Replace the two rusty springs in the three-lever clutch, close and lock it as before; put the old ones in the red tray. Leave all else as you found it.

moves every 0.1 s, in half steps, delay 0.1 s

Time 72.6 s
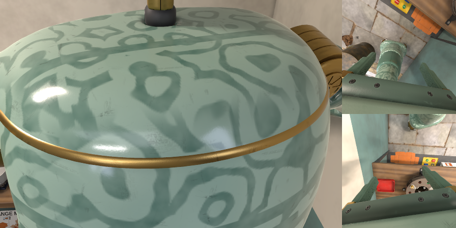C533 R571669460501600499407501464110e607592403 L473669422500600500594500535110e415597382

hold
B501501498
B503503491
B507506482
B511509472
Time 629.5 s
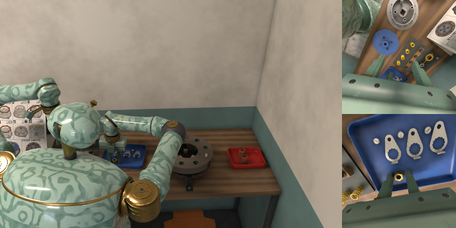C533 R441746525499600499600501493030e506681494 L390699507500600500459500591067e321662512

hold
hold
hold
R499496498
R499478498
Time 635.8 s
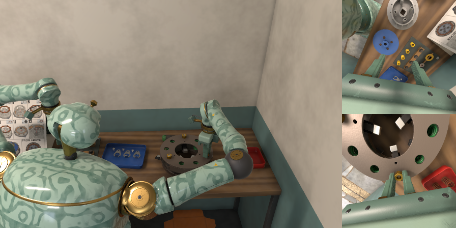C533 R540722509499600499552501585018e554670439 L391699507500600500459500591067e321662512

R498500501500616500500
R498500501500614500500
R498500501500614500500
R498500501500616500500
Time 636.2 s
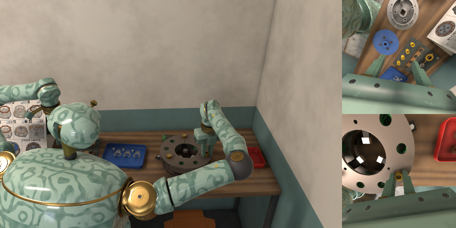C533 R540722509499600499598501519018e554672439 L391699506500600500459500591067e321662512

R498500501500616500500
R498500501498614501500
R498500501499614503500e503504503
R498500501501614502500
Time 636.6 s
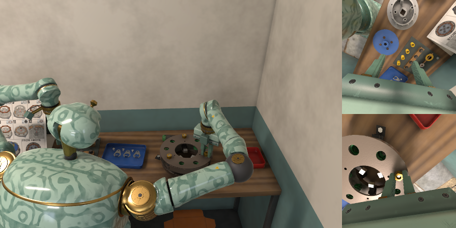C533 R540722509499600499580500440018e555674440 L391699507500600500459500591067e321662512

R498500501500614500500
R498500501500614500500
R498500501500616500500
R500500500498616501500
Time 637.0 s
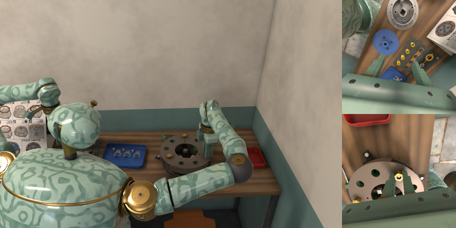C533 R540723509499600499510499400018e555676440 L391699507500600500459500591067e321662512

R500500500499614503500
R499500498501614502500
R497500499500616500500e501506502
R497500499498612501500
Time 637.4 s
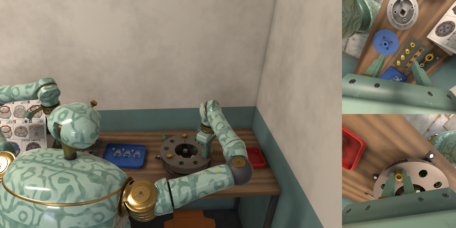C533 R540723510499600499426499433018e555678440 L390699507500600500459500591067e321662512

R497500499499598503500
R497500499500580500512
R497500499500550500500
R497500499501512502500
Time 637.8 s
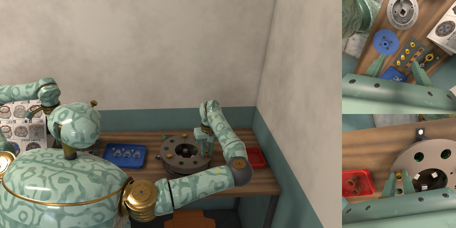C533 R540723510500600499401500487027e556680441 L391699507500600500459500591067e321662512

R499500498499454503500
R501500497500406500500
R500498500500382500500
R500498500500376500500
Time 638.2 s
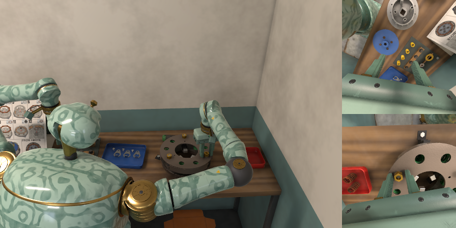C533 R540723509499600499407499463030e556679441 L391699507500600500459500591067e321662512

R499498498500376500500e497480499
R499498498502376499500
R499498498502376499500
R500500500500376500500
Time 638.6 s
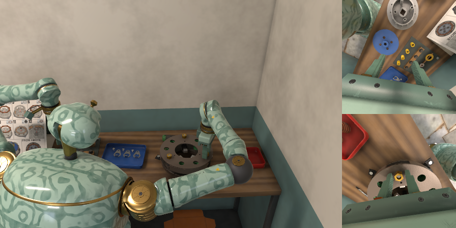C533 R540723509499600499470499405030e555676440 L390699507500600500459500591067e321662512

R500500500500376500500
R500498500502376499500
R499498498502376499500
R499498498500376500500
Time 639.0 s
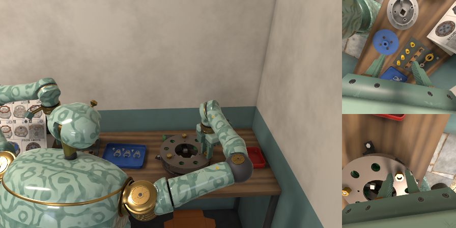C533 R540723510499600499556500417030e555675440 L390699507500600500459500591067e321662512

R499498498500376500500
R500498500500376500500
R499498498500376500500e496484499
R499498498500376500500
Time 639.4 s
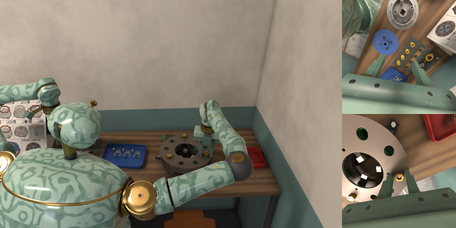C533 R540723510499600499600501492030e555673440 L390699507500600500459500591067e321662512

R500498500502376499500
R500500500500376500500
R500500500500376500500
R499498498501376502500
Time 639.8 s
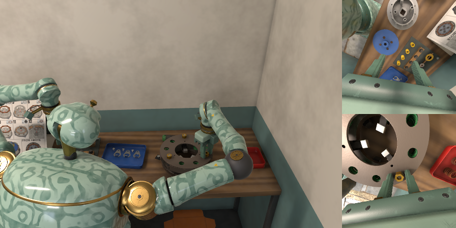C533 R540723510500600499568501573030e554670439 L390699507500600500459500591067e321662512

R499498498500376500500
R499498498500376500500
R500498500500374500500
R499500498500384500500e496486499
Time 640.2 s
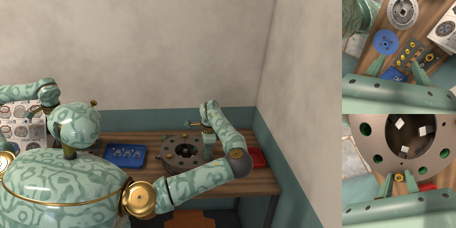C533 R540723509499600499485501599030e554669439 L391699507500600500459500591067e321662512

R499500498500426500500
R499498498500472500500
hold
R500498500500500500500
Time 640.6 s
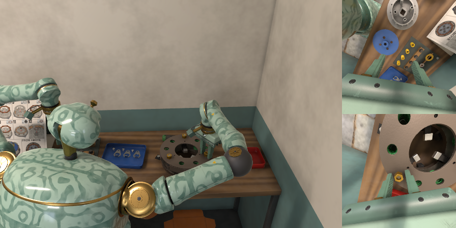C533 R540723509499600499435500576030e553667439 L390699507500600500459500591067e321662512

R500500500
hold
hold
hold
R499498498500504500470
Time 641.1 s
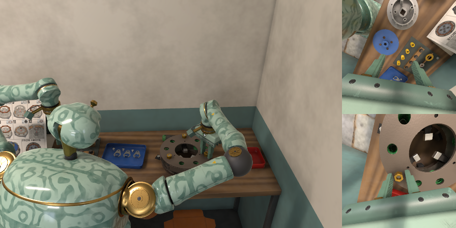C533 R540723510499600499435500576030e553667439 L390699507500600500459500591067e321662512

R499496498500516500500
R500496500500552500500
R500496500500592500500
R500496500500612500500
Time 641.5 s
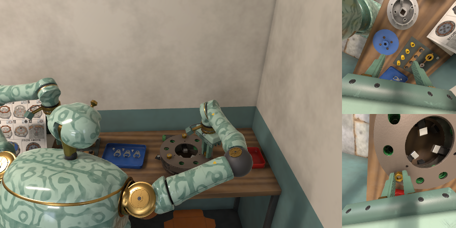C533 R540723509499600499466501594018e553668439 L391699507500600500459500591067e321662512

R500496500500616500500
R499496498500616500500
R499496498500618500500
R499496498500618500500
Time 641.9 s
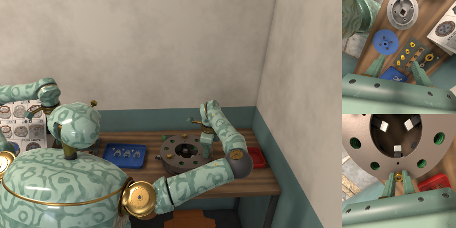C533 R540723509499600499538501593018e554670439 L390699507500600500459500591067e321662512

R497496499500616500500e501504502
R497496499500616500500
R497496499500616500500
R497496499498616501500
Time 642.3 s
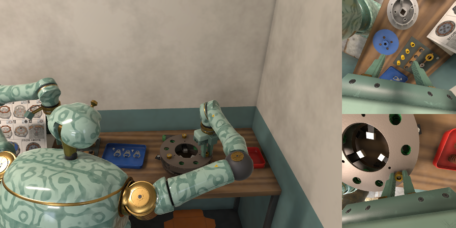C533 R540723510499600499594501533018e554671439 L391699507500600500459500591067e321662512

R497496499498616501500
R497496499500616500500
R497496499500618500500e498502501
R497496499498618501500
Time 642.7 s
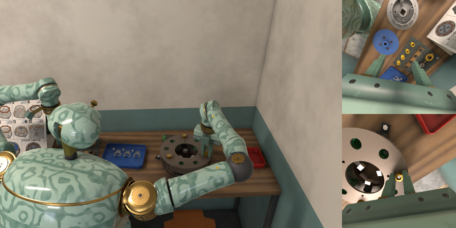C533 R540723510499600499582500443018e555674439 L391699507500600500459500591067e321662512

R497496499500616500500
R497496499500616500500
R497496499501616502500
R497496499501616502500
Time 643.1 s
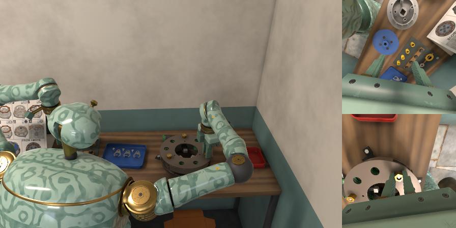C533 R540723509499600499522499402018e555675440 L391699507500600500459500591067e321662512

R497496499500616500500
R496496499500616500500
R496496499501618502500e501504502
R496498499501618502500
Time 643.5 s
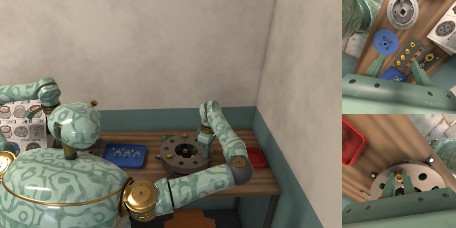C533 R540723509500600499442499419018e555678440 L391699507500600500459500591067e321662512

R496498499500614500500
R498498501501600502500
R498496501501580502512
R498496501500548500500
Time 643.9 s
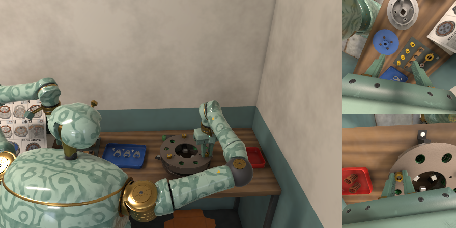C533 R540723509499600499401499488027e556680440 L391699507500600500459500591067e321663512

R497498499500512500500
R499500498501456502500
R499500498501406502500
R499500498500380500500
